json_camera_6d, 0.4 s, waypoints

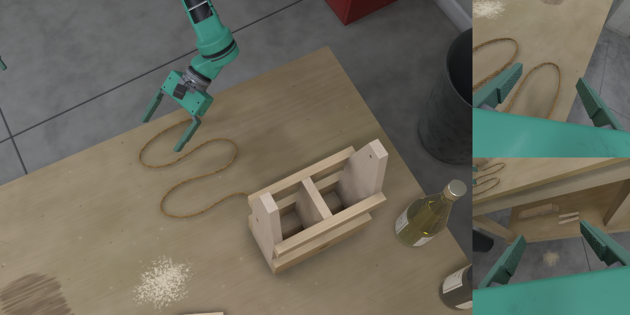R -645 -205 1326, 49 83 27, -84 53 -13, 104. L -176 -61 1251, -56 78 30, -72 -63 29, 104. Camera 1188, -3 -39 -92
{"right": {"position": [-0.645, -0.205, 1.326], "rotation": [0.254, 0.162, -0.954, -0.837, 0.531, -0.133], "gripper": 0.104}, "left": {"position": [-0.176, -0.061, 1.251], "rotation": [-0.411, 0.051, -0.910, -0.722, -0.628, 0.291], "gripper": 0.104}}

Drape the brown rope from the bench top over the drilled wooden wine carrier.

{"right": {"position": [-0.645, -0.204, 1.326], "rotation": [0.253, 0.162, -0.954, -0.838, 0.530, -0.132], "gripper": 0.104}, "left": {"position": [-0.174, 0.029, 1.231], "rotation": [-0.354, 0.133, -0.926, -0.823, -0.514, 0.241], "gripper": 0.064}}
